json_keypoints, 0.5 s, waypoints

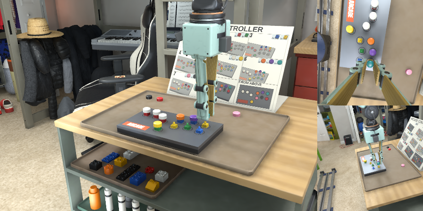R 785 67 82, 0 0 -100, 100 -1 0, 23. Camera 35 -286 418, 77 53 -36, 55 -83 -4
{"arm": {"points": [784.8, 66.7, 202.3, 763.3, 66.8, 82.3, 806.2, 66.4, 82.3]}}

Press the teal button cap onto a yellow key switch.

{"arm": {"points": [784.9, 66.7, 189.2, 774.7, 66.7, 69.2, 794.9, 66.5, 69.2]}}
